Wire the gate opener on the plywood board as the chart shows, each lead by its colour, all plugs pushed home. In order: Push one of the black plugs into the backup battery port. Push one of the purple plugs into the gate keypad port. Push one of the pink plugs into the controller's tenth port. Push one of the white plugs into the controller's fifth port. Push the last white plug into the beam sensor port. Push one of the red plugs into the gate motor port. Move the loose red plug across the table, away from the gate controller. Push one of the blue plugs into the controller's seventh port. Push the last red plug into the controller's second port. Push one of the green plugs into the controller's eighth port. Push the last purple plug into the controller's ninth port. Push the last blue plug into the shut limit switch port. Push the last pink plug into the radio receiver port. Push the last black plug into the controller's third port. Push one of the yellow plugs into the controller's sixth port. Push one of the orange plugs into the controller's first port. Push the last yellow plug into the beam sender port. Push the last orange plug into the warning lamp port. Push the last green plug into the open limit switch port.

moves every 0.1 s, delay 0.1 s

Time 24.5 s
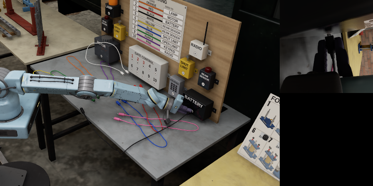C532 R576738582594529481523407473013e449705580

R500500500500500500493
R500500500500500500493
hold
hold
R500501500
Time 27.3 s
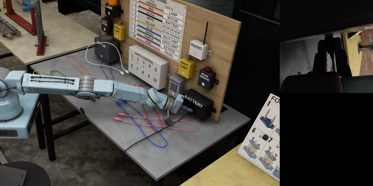C532 R576738583594529481523407473012e449707582

R500501500500499500512
hold
hold
hold
R499500500
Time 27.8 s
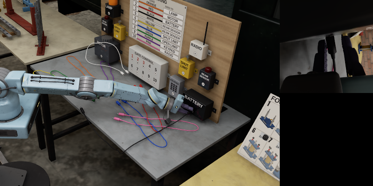C532 R576738583594529481523407473024e449707582

R498500502
R496499503
R490497505e499471493
R483495505e499461489
R476494504501500501500e496458481
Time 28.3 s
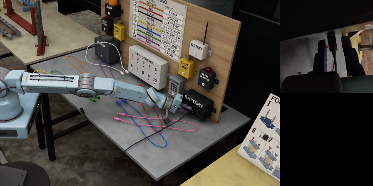C532 R573737585594528481523406473024e449696578

R472494503502499502500e493459476
R471493502502498502500e492464476
R469494502502496503500
R462495501505493507500
R454495500508489511500
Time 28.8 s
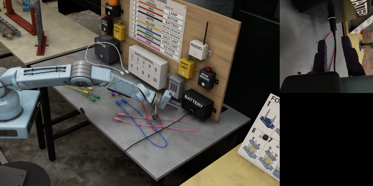C532 R557734587594533487528408471024e443674565

R447495499509485515500e474456458
R441495499509483518500e469458458
R436494499508481520500
R434494499506479521500
R435495499504479522500
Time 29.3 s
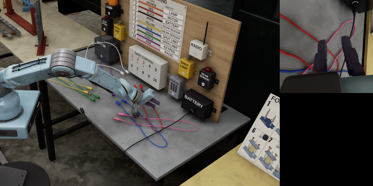C532 R525731587578559520562427471024e426650546

R433494497502479523500
R433494497499478523500
R433494496497478522500e476466517
R432494496495478522500
R432493496493477522500
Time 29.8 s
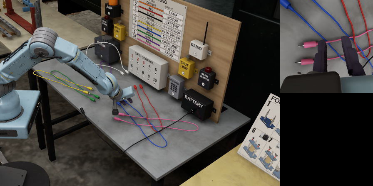C532 R488729586536583542591460502024e410630551

R432495495491477521500
R432496495490477520500
R437498495491480516500
R441501497492485511500
R455504499495491506500
